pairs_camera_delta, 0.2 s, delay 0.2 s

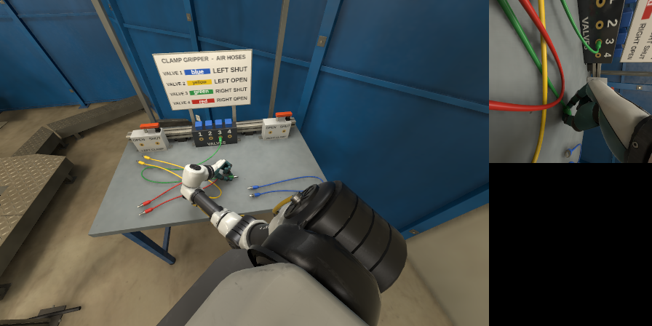R -70 64 834, 69 47 55, 0 -76 65, 4, tips 15 33 125, 16 61 126, 7 44 75, -10 40 66, -21 39 60. Base. Head -48 49. Camera 688, 0 -65 -76

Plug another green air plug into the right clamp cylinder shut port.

position x=+0 y=-5 z=-6 grip=-4 thumb thumb_x=+2 thumb_y=+19 thumb_z=-7 index index_x=+3 index_y=-18 index_z=-7 middle middle_x=+0 middle_y=+0 middle_z=-5 ring ring_x=+0 ring_y=+0 ring_z=-5 little little_x=+1 little_y=+0 little_z=-4 | base forward=+0 left=+0 turn_left=+0.0
